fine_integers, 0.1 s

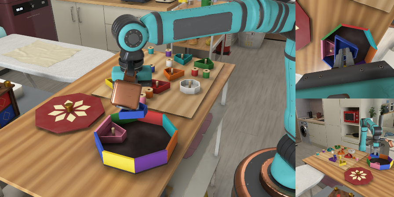R 616 445 114, 0 -1 -100, -92 -40 0, 9. Base. Camera 288 1107 579, 34 -79 -52, -93 -38 -2
61608,44547,11413,26214,-17210,23,857,0,0,0

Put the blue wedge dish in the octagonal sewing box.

62957,48994,11346,29004,-11890,30,0,-16,-18,0
